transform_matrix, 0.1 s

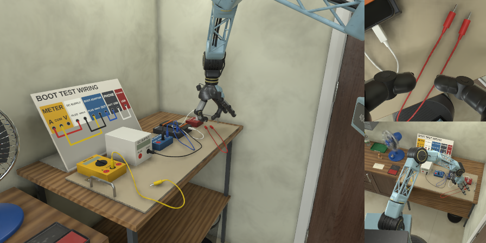R 611 -519 84, 2 -6 -100, -69 -72 3, 22, tips 0 -24 158, 30 125 157, 0 22 160, -30 125 156. Base. Camera 449 605 452, 24 -92 -32, -97 -26 0
matrix: 0.722 -0.692 0.024 0.611 -0.690 -0.721 -0.063 -0.519 0.061 0.029 -0.998 0.084; gripper: 0.022; thumb: 0.000 -0.024 0.158; index: 0.030 0.125 0.157; middle: 0.000 0.022 0.160; ring: -0.030 0.125 0.156
base: 0.000 0.000 0.000

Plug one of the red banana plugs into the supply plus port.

matrix: 0.572 -0.820 0.007 0.618 -0.818 -0.571 -0.076 -0.551 0.066 0.037 -0.997 0.068
